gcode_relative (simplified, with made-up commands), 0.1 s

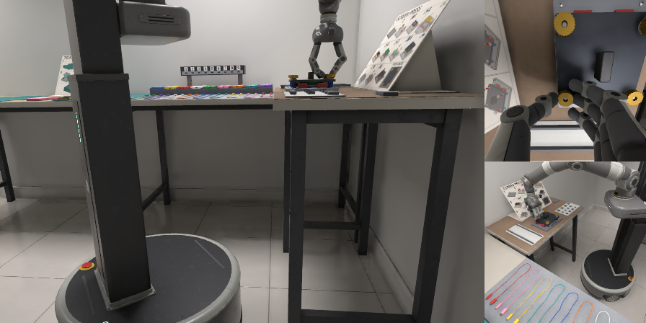R 709 -84 914, 0 0 -100, -74 67 0, 24, tips 0 -24 176, 30 15 176, 0 23 179, -30 17 176. Base. Camera -257 -996 909, 52 82 -26, 84 -54 -2

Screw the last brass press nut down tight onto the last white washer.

G91 G1 X0.0 Y0.0 Z0.0 A0.0 B0.0 C0.0 S8.4
